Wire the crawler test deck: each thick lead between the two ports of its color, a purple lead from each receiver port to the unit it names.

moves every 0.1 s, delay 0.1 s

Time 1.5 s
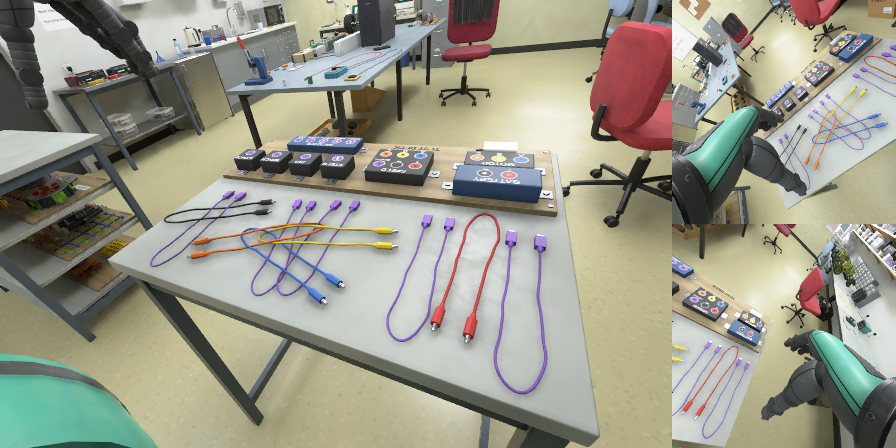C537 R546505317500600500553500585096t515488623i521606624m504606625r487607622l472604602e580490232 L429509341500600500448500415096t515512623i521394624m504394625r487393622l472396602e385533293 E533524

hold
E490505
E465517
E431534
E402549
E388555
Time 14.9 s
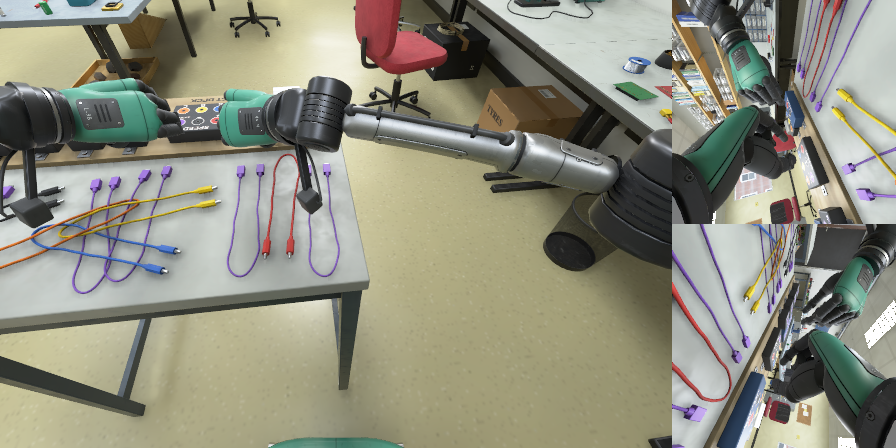C551 R459577362488556582401495489013t515527624i515566625m506544575r490540566l478539560e569548297 L428573355491562578402508482012t515473624i515434625m506456575r490460566l479461560e369533241 E500540

L506509498504503502500
L504508499503503501500e501497501
L503506499503502501500e501496501
L502503499502501502500
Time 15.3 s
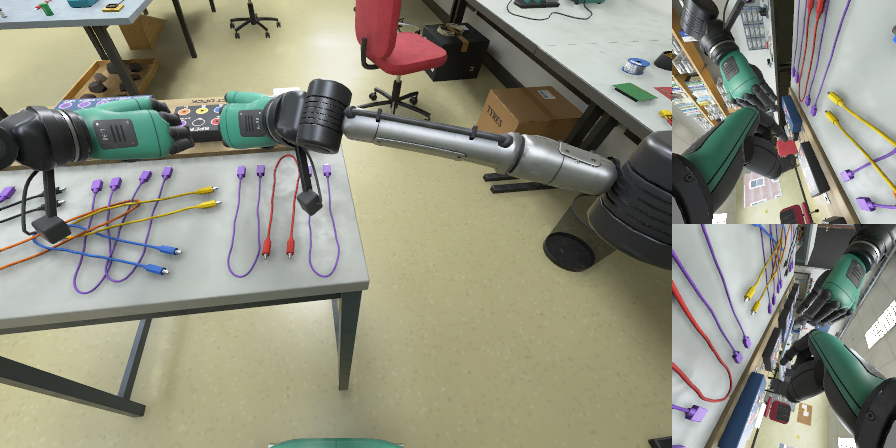C551 R459578362488556582401495489013t515527624i515566625m506544575r490540566l478539560e569549298 L430577355493558581401506487012t515473624i515434625m506456575r490460566l479461560e369534241 E500540

L502503498501501501500
hold
hold
hold
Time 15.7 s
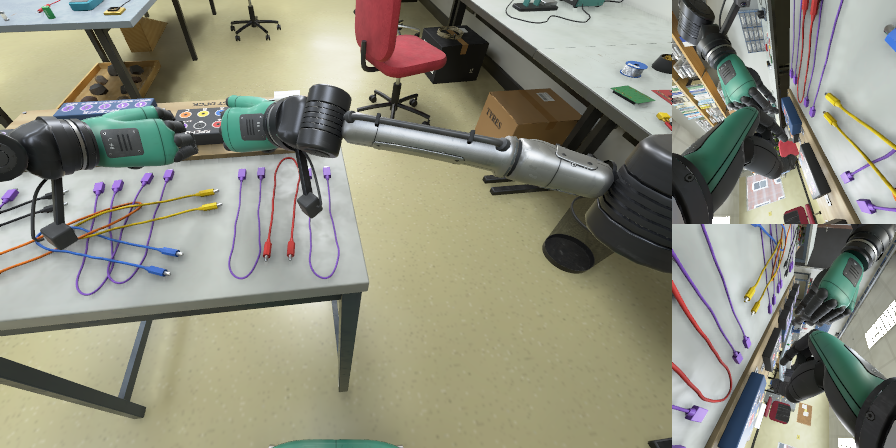C551 R459579363488556582401495489013t515527624i515566625m506544575r490540566l478539560e568549298 L431579355493557582401505488012t515473624i515434625m506456575r490460566l479461560e369533242 E500540

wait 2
L500500500
L499500500
L497500500
L496499499
hold
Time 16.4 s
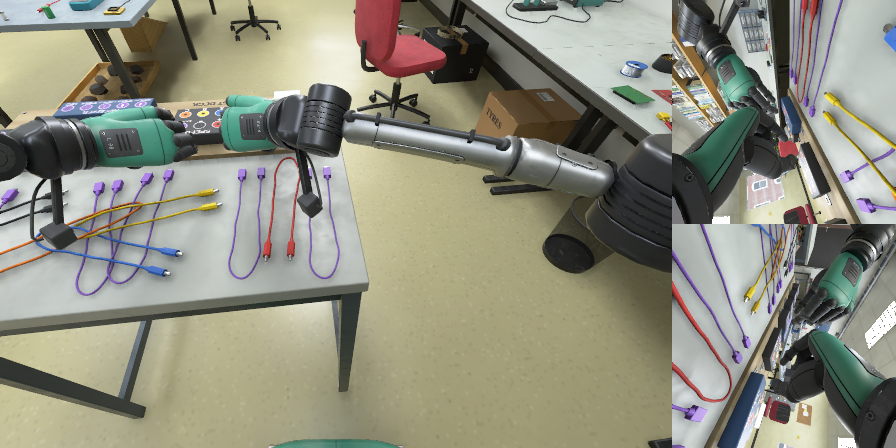C551 R459579363488556582401495489013t515527624i515566625m506544575r490540566l478539560e568549298 L430579355493557582401505488012t515473624i515434625m506456575r490460566l479461560e369533242 E500540

hold
hold
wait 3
L499499500
L498499500
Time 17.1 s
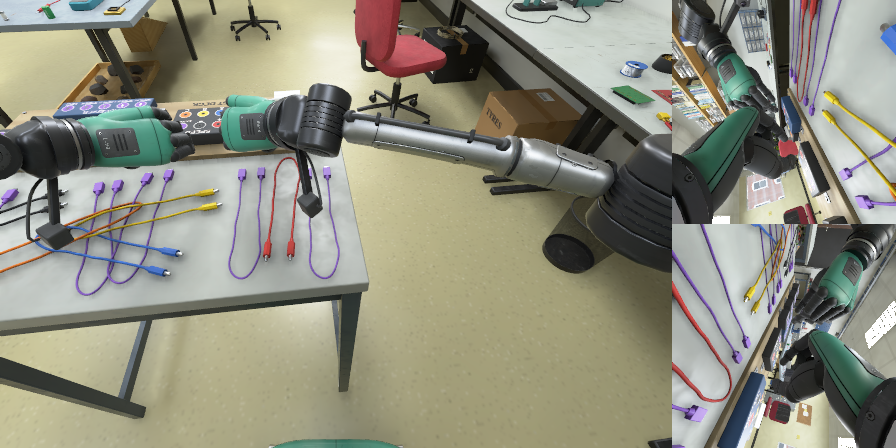C551 R459579363488556582401495489013t515527624i515566625m506544575r490540566l478539560e568549298 L429579354493557582401505488012t515473624i515434625m506456575r490460566l479461560e369534241 E500540

L496499500500499501500
L496500499
L495499499500499501500e499497498
L494499499e499496498
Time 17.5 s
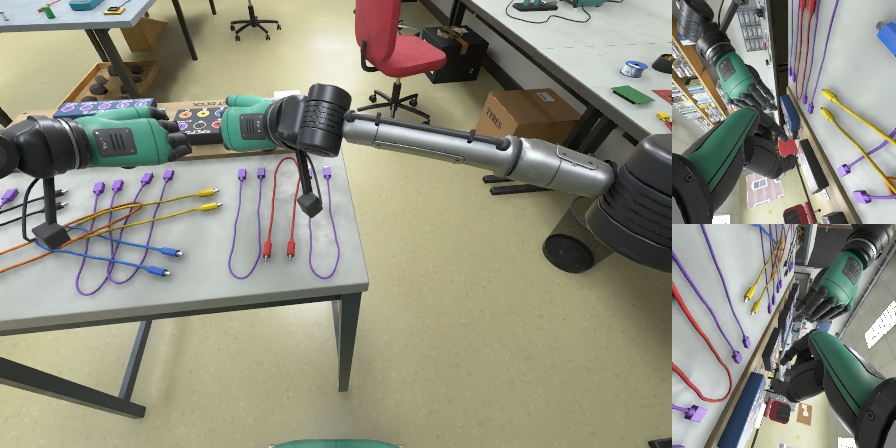C551 R459579363488556582401495489013t515527624i515566625m506544575r490540566l478539560e568549298 L428579354492557582401504487012t515473624i515434625m506456575r490460566l479461560e369534241 E500540

L493498500500499501500e499496497
L493500499500498501500e498499497
L493500499e498499496
L492499499500498500500e498498496
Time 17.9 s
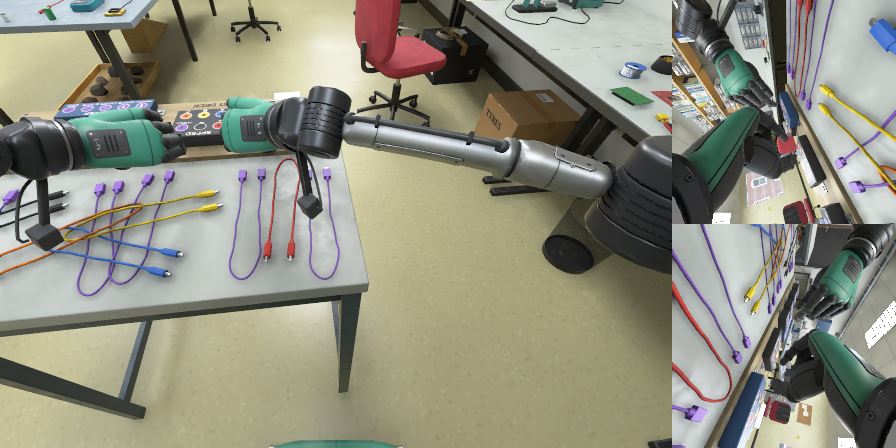C551 R459579363488556582401495489013t515527624i515566625m506544575r490540566l478539560e568549298 L425579354489556582401503485012t515473624i515434625m506456575r490460566l479461560e369533240 E500540

L491499499500498501500e498498496
L491499499500498501500e498498496
L492500498500498500500e499499495
L491499499500498500500e499502495
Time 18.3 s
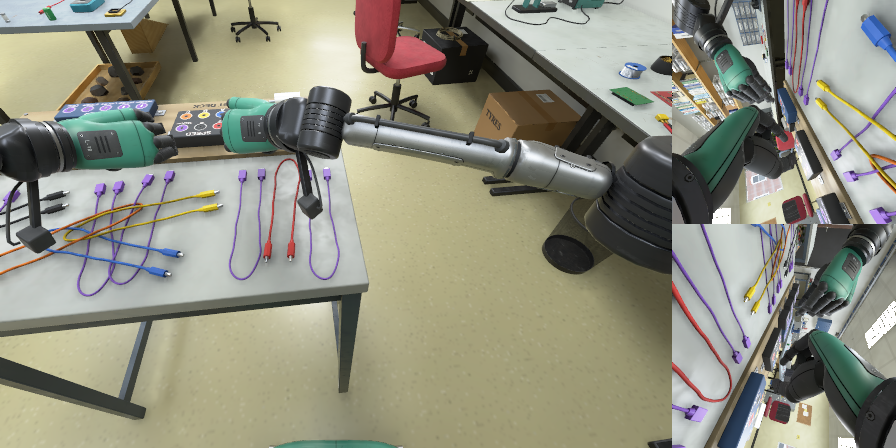C551 R459579363488556582401495489013t515527624i515566625m506544575r490540566l478539560e568549298 L422579354487556582402502483012t515473624i515434625m506456575r490460566l479461560e369532238 E500540

L491500498500498500500e498504495
L492501498500498500500e498506495
L493500499500498499500e499505495
L493501498500498499500e499505494
